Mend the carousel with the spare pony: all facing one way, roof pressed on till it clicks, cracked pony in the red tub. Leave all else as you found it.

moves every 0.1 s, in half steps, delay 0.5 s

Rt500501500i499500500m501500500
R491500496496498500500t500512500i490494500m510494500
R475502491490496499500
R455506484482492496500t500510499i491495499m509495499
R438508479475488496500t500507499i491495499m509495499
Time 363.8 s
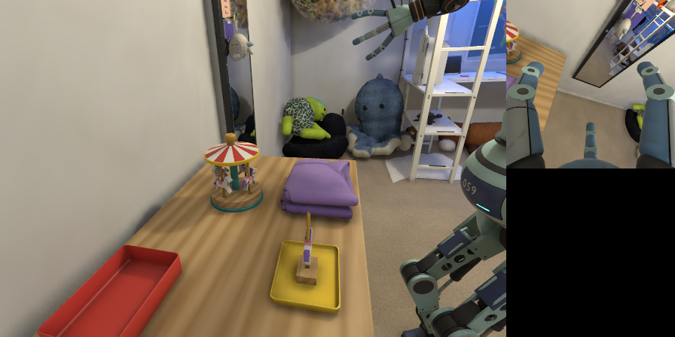C524 R588504503419540543544493589142t500418647i571541647m429541647e648429405

R426508474470486496500t500506500i490495500m510495500
R421508473468484495500t500505500i496497500m504497500
R420510471467484493500t500506500i496497500m504497500
R418510472468484495500t500501500i498499500m502499500
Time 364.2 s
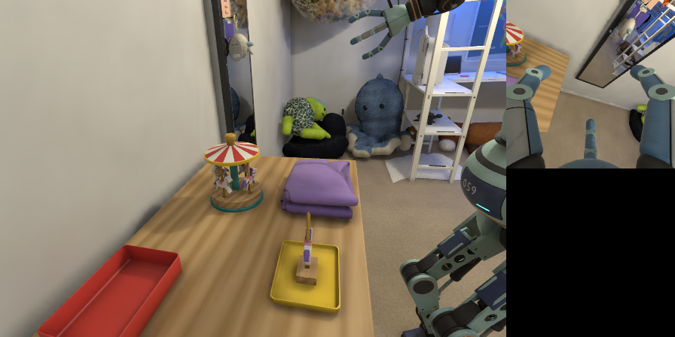C524 R582505501418544538541499591124t500430647i560535647m440535647e648429406

R421508473468484495500t500508501i483490499m517490499
R421508473466484496500t500502500i499499500m501499500
R427510476469484497500t500506500i493496500m507496500
R433510478473486497500t500500499i507504500m493504500
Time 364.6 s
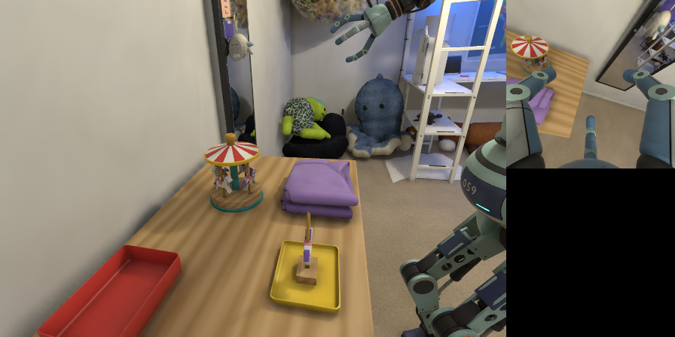C524 R566507495418554517532520593107t500438646i553530647m447530647e645430414

R449506482480490497500
R465504487486494499500t500498500
R483502494491496500500
R495500498
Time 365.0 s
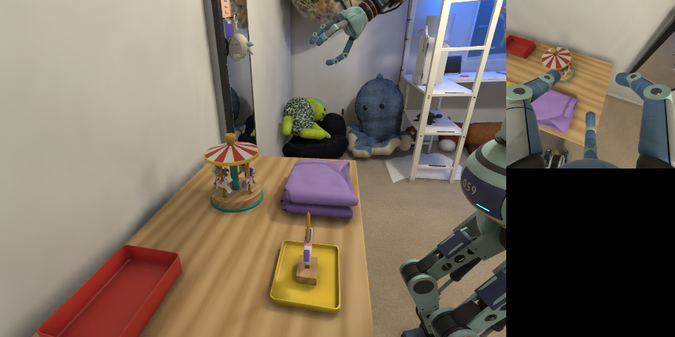C524 R549509488419559494523541588093t500442647i546526647m454526647e637432425

hold
hold
hold
B501502499
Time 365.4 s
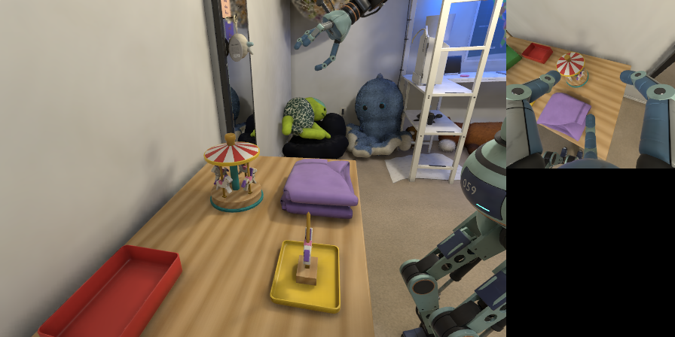C524 R541511485421559483519550584100t500442646i550529647m450529646e632435430

B502506497
B502510496
B503514494
B505517492
B506520491
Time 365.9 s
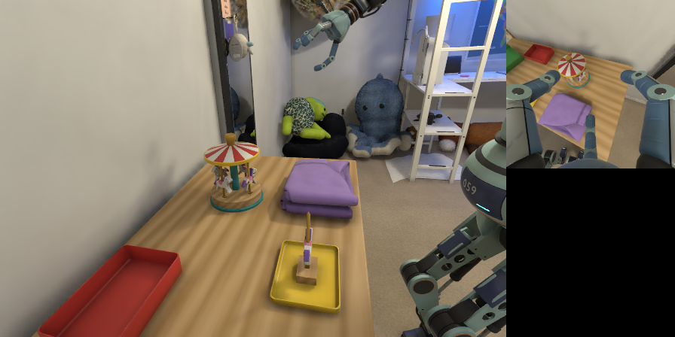C524 R541510485421558482519551584100t500442647i550529646m450529646e632435430

B507523490
B508527488
B508530486
B509532485
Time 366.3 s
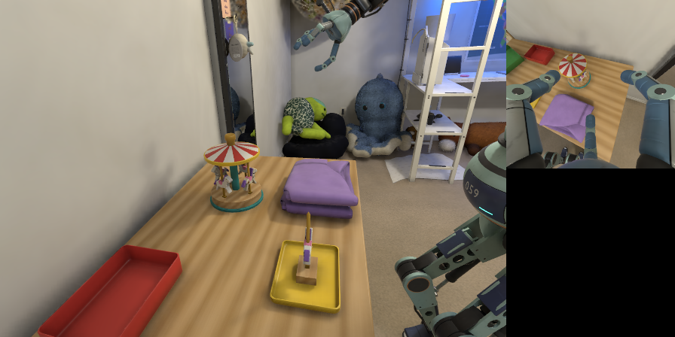C524 R541510482420558484520551584100t500442647i550529646m450529646e631435425

B509533485
B510535484
B510536484
B511538483
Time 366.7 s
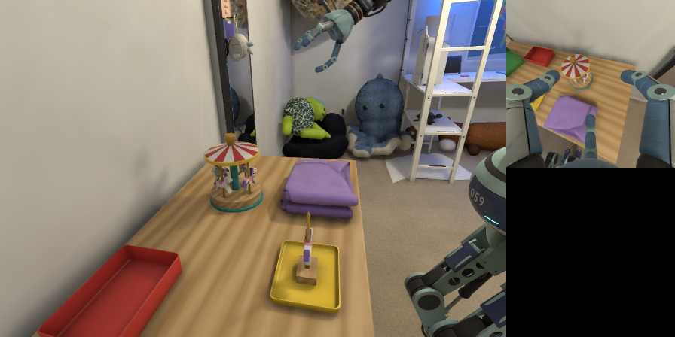C524 R540510474420558487523551583100t500442647i550529646m450529646e628435414

B511539483
B511538483
B511538483
B511537483
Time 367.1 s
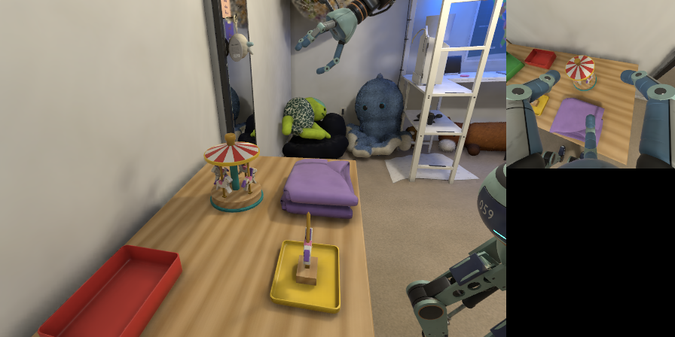C524 R538510465419558490527551582100t500442647i550529646m450529646e624435400

B510536483
B510536483
B510534484
B509531486
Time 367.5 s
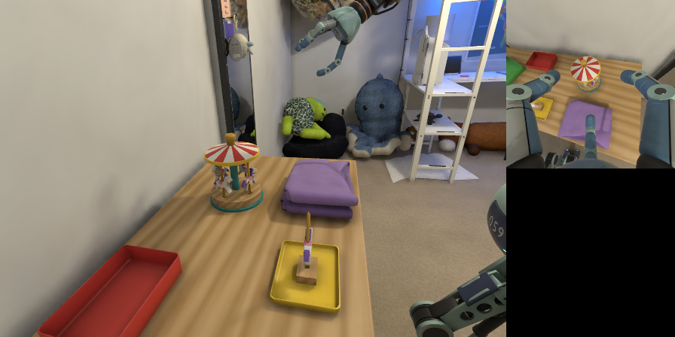C524 R536510454419558495531551580100t500442647i550529646m450529646e618435385

B508529487
B507527488
B507524490
B506520491
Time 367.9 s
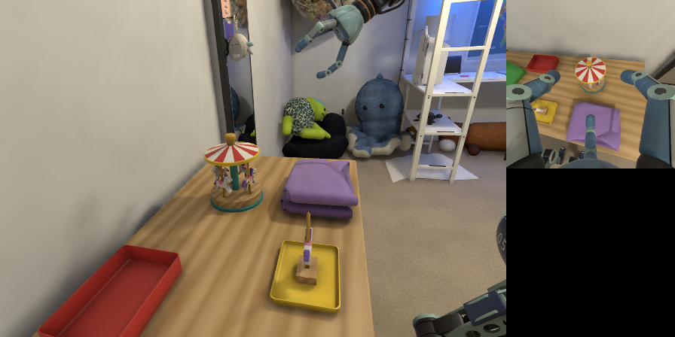C524 R534510444419558499535551579100t500442647i550529646m450529646e613435372

B505516492
B503512494
B502509496
B501506498
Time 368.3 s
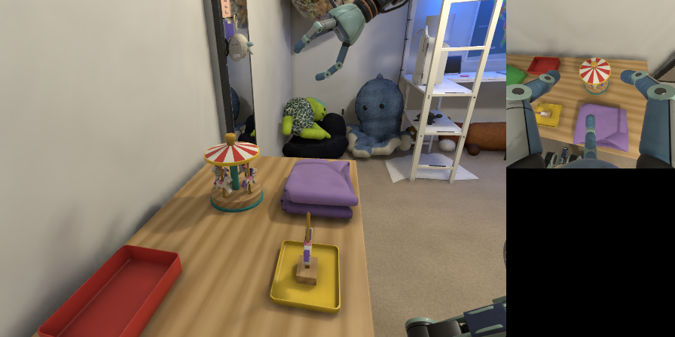C524 R532510436419558502538551577100t500442647i550529646m450529646e608435361

hold
hold
hold
hold
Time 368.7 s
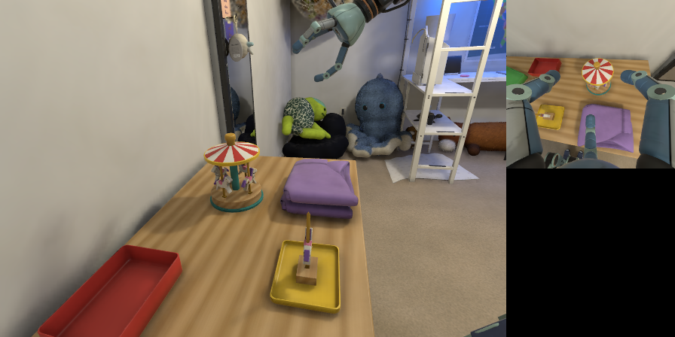C524 R531510433419558503540551577100t500442647i550529646m450529646e605435356

hold
R491506500507494496500t500510500i492496500m508496500
R481514503514488492500t500514500i489494500m511494500
R472520504521484488500i489494500m511494500
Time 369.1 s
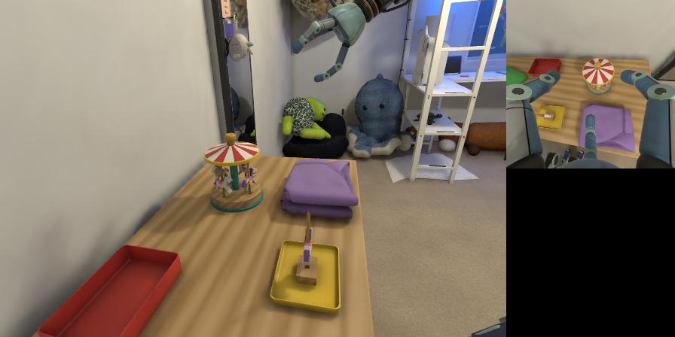C524 R531510433419558503540551577100t500442647i550529646m450529646e605435356

R467524502527482487500t500509500i490494500m510494500
R465524503527480487500t500511500i490494500m510494500
R465524503526478486500t500501500i499499500m501499500
R465524503526478486500t500511498i486492497m514492497
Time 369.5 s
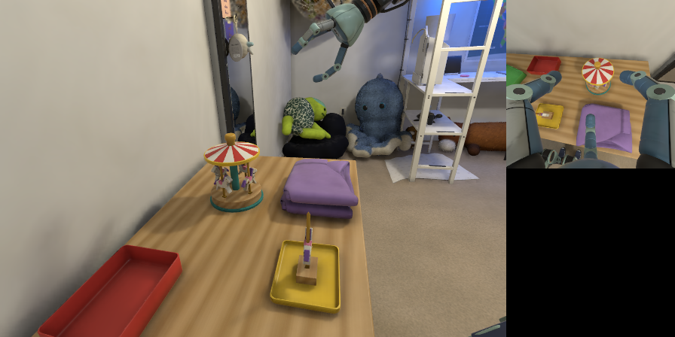C524 R529512433420560503538546581086t500450647i545526646m455526646e604436357

R465524503526478486500t500505500i496498500m504498500
R465526503526478486500i496498500m504498500
R465524503526478486500t500510498i488493497m512493497
R465526503525478486500t500499500i501500500m499500500
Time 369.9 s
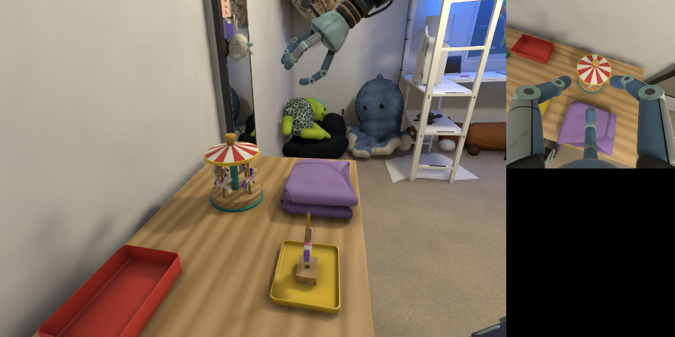C524 R522517433426568504527525593063t500461647i534520647m466520647e600438360

R465524503525478486500t500498501
R463526504526476486500t500495501
R463524502525476484500i503502501m497502501
R465526503524476485500
